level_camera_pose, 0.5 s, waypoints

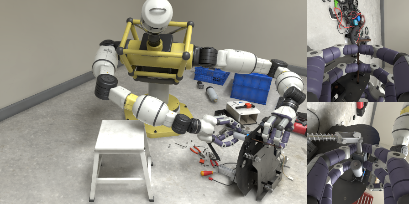R 474 875 1226, 93 29 20, 23 -93 30, 12, tips 29 -15 234, 29 23 235, -29 28 234, -29 -31 234. L 612 835 1055, -54 51 -67, -46 -84 -28, 0, tips 30 12 209, 29 -10 209, -29 -10 210, -29 12 210. Camera 1221, 1 49 87, 100 -2 0
R619719556593529520523407530012t500500500i500500500m500500500r500500500 L653709514446551433454416472000t500500500i500500500m500500500r500500500

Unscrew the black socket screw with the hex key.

R618719556593531520524408530000t500522490i500456475m499465486r499538484 L653710515484592463430463438000t500489493i500517489m500517488r500483490
